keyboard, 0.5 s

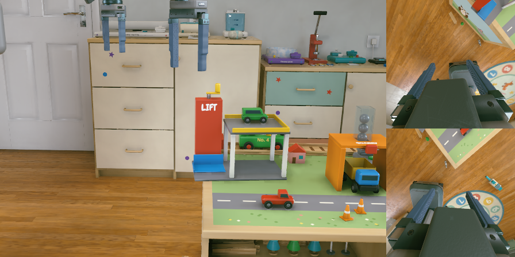R -11 103 933, 0 100 0, 69 0 -73, 80. L -257 103 1381, 0 100 0, 69 0 -73, 80. Camera 1012, 0 26 97, 100 -1 0

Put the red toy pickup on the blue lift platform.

R> d58 r3 w32 i5 e11 l6 x28
